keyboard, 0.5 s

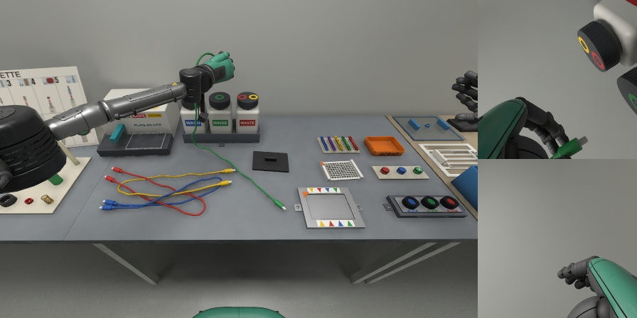R 454 202 360, -86 -8 50, 50 -29 82, 96, tips 15 -12 123, 21 106 124, 4 106 125, -13 107 122, -28 104 102. L -74 267 671, -29 12 95, -96 0 -29, 8, tips 16 -36 124, 24 -60 126, 6 -57 125, -10 -43 56, -22 -42 51. Base. Head 0 43. Camera 566, 0 73 68, 100 0 0

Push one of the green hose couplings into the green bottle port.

L> d2 f38 s3 i1 x8
